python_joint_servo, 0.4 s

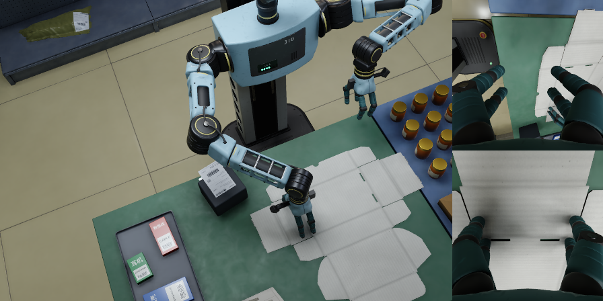R joints 96 26 -109 74 -81 76 46, 555 -139 795, 0 -1 -100, -100 0 0, 112, tips 19 -67 131, 19 66 131, -19 67 131, -19 -67 131. L joints 112 71 -98 143 -84 81 71, 344 177 915, 20 -14 -97, 98 0 21, 63, tips 19 40 131, 19 -39 131, -19 -39 131, -19 39 131. Torso joints 581. Base. Camera 1147 -430 2368, -50 9 -86, 37 92 -12
right.servo_j([1.667, 0.449, -1.898, 1.285, -1.410, 1.326, 0.806])
right.gripper.move(0.112)
right.move_thumb(0.019, -0.067, 0.131)
right.move_index(0.019, 0.066, 0.131)
right.move_middle(-0.019, 0.067, 0.131)
right.move_ring(-0.019, -0.067, 0.131)
left.servo_j([1.955, 1.247, -1.702, 2.503, -1.465, 1.416, 1.246])
left.gripper.move(0.063)
left.move_thumb(0.019, 0.040, 0.131)
left.move_index(0.019, -0.039, 0.131)
left.move_middle(-0.019, -0.039, 0.131)
left.move_ring(-0.019, 0.039, 0.131)
torso.move(0.581)
base.move(0.000, 0.000, 0.000)

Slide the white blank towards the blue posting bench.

right.servo_j([1.664, 0.435, -1.904, 1.365, -1.427, 1.304, 0.912])
right.move_thumb(0.018, -0.064, 0.132)
right.move_middle(-0.019, 0.065, 0.132)
right.move_ring(-0.019, -0.063, 0.132)
left.servo_j([1.956, 1.246, -1.701, 2.499, -1.463, 1.417, 1.244])
left.move_index(0.019, -0.040, 0.131)
left.move_middle(-0.019, -0.040, 0.131)
left.move_ring(-0.019, 0.040, 0.131)
